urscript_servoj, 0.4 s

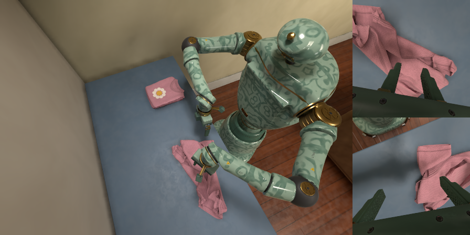R joints 107 20 -103 106 115 -81 117, 446 -5 135, 3 17 -98, 13 98 17, 110. L joints 105 39 -99 94 116 -94 -70, 564 192 153, 14 -2 -99, 43 -90 8, 40. Torso joints 271. Base. Camera 711 296 971, -16 -43 -89, -92 39 -2
servoj([1.8672, 0.3406, -1.7954, 1.8494, 2.0058, -1.4072, 2.0349]) # right
rq_move(0) # right
servoj([1.8341, 0.6733, -1.7210, 1.6384, 2.0197, -1.6433, -1.2256]) # left
rq_move(162) # left
set_torso([0.271])
set_base([0.000, 0.000, 0.0000])

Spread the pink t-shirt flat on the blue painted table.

servoj([1.7725, 0.4455, -1.6719, 1.4800, 1.9482, -1.6134, -1.3767]) # left
set_base([0.000, 0.000, 0.0005])
